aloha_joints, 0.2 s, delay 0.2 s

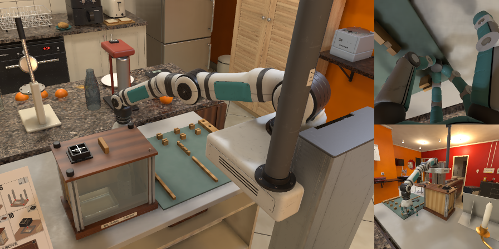R joints -18 98 24 0 58 13, 736 219 26, 0 0 -100, 100 8 0, 16, tips 0 -16 146, 89 -29 145, 9 13 147, -9 13 146, -89 -29 145. Torso joints 985. Base. Camera -428 679 935, 70 -47 -53, -53 -84 5
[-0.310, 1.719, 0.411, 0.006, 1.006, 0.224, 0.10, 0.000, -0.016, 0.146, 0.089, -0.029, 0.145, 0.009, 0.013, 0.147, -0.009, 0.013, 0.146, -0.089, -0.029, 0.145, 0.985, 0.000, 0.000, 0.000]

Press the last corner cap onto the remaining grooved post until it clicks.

[-0.312, 1.582, 0.606, 0.006, 0.948, 0.225, 0.01, 0.000, -0.001, 0.137, 0.090, -0.029, 0.145, 0.001, 0.001, 0.139, -0.001, 0.002, 0.139, -0.089, -0.029, 0.145, 0.985, 0.000, 0.000, 0.000]
